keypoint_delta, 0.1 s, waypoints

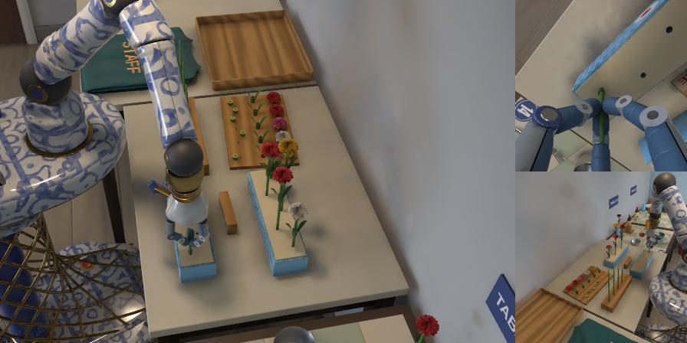R -101 1110 864, 1 100 -1, 89 0 46, 4, tips 0 -9 147, 9 5 146, -8 5 146. Base. Camera 1225, 3 72 70, 100 -4 0

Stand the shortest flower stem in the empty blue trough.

R500500500494500496507500503t500495500i503501500m496502500 B500500501
